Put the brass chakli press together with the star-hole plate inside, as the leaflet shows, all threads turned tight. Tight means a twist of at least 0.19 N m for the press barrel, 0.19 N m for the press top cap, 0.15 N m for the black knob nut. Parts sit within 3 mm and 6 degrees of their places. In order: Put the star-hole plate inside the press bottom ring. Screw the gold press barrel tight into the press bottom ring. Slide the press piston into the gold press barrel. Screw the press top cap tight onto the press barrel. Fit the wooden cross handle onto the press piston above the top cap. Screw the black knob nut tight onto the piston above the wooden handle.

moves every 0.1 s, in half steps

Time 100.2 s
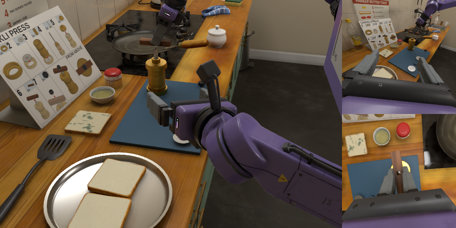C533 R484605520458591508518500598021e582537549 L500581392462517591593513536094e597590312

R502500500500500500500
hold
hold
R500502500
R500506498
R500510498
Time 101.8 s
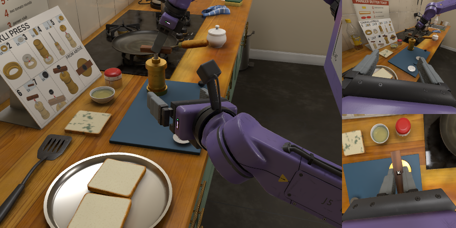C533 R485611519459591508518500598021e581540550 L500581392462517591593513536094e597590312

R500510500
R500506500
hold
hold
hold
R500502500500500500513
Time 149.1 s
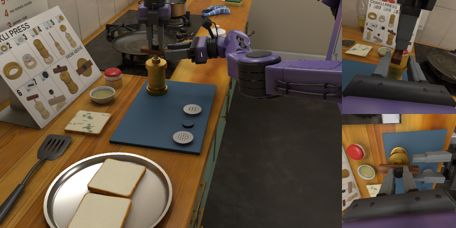C533 R485609519500600500600500491022e567539529 L493612517403517517517500599042e546587426

hold
hold
hold
hold
R500502502500526500500
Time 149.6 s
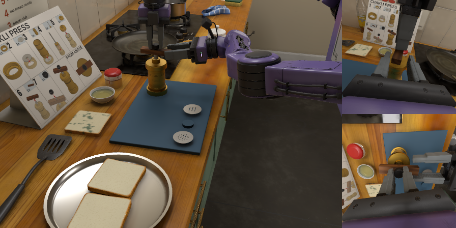C533 R485609519500600500600500491022e567539528 L493612517403517517517500599042e546587426

R500502500500552500500
R498502500500570500500
R498502500500570500500
R498502500500550500500
hold
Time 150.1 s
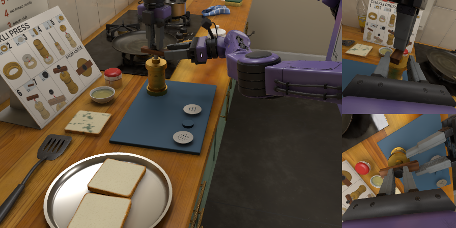C533 R485609519500600500586500449022e567539528 L493612517403517517517500599042e546587426

hold
hold
R500502500500536500500
R500502500500570500500
R500502500500596500500
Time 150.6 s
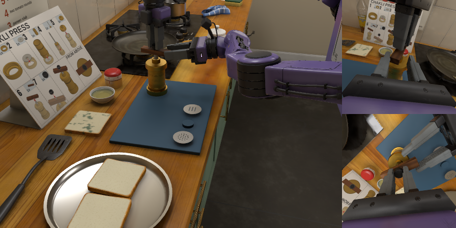C533 R485609519500600500575500433022e567538527 L493612517403517516517500599042e546587426

R500502500500602500500
R500502500500604500500
R500502498500598500500
R500502498500568500500
R500502498500534500500
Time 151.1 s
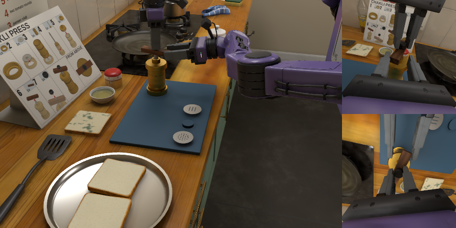C533 R485609519500600500509500400022e567537526 L492613517403517516516500599042e546587426

hold
hold
hold
R500500498500490500500e497496493
R500500498500480500510
R500500498500482500500
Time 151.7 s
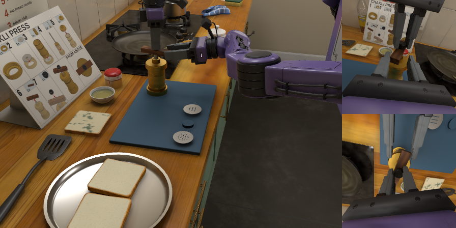C533 R485609519500600500512500401032e567537525 L493612517403517516517500599042e546587426

R500498500500490500500
hold
R500496500500498500500 L502500500500500500514
R502482500500494502500 L515498497
R506464499501486506507 L530494494
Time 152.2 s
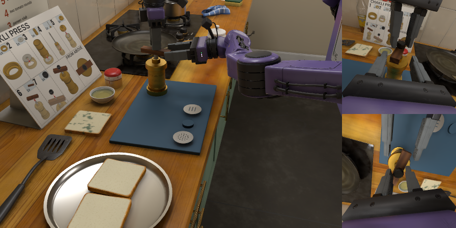C533 R485609519500600500517500401032e567536525 L493613517403517517517500599056e546587426

R525446499504470519500 L547490492
R546438496508456530527 L559488491
R565436494513444542500 L566488490
R574442492517442545500 L568488488e498484502
R572452489518446541500 L566488490
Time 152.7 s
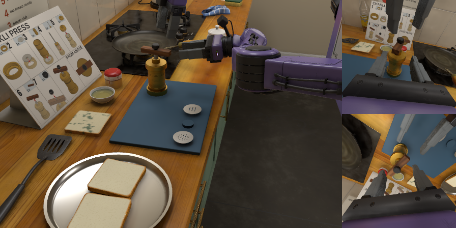C533 R494595519475597504547516413064e587520536 L506610515403517517517500599056e544583426

R566464488517456533500 L560490489
R554476489513468523500 L549492490
R541484493509480514500 L539494492
R525492497 L524496495
hold
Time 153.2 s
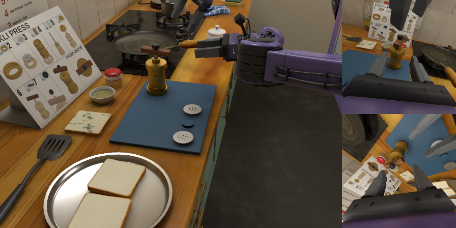C533 R506589517457590505562533429064e604514543 L517608513403517517517500599056e545579427

R502500500500500500500
hold
hold
R500500498
hold
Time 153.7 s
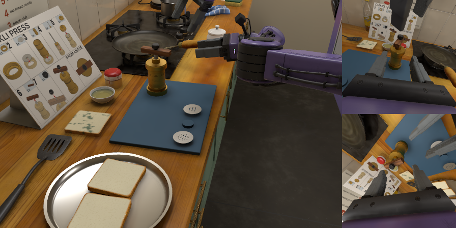C533 R506589517457590505562533429064e605514543 L517608513403517517517500599056e545579427

hold
hold
hold
hold
hold
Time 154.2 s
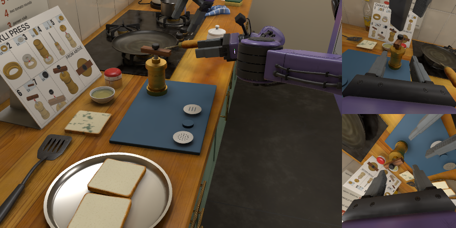C533 R506589517457590505562533429064e605514543 L517608513403517517517500599056e545579427

hold
L500500500
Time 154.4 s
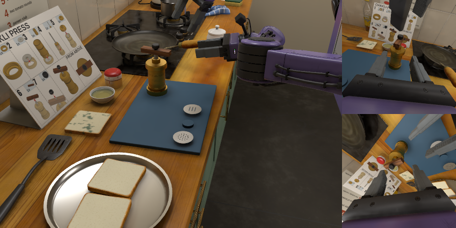C533 R506589517457590505562533429064e605514543 L517608513403517517517500599056e545579427

done
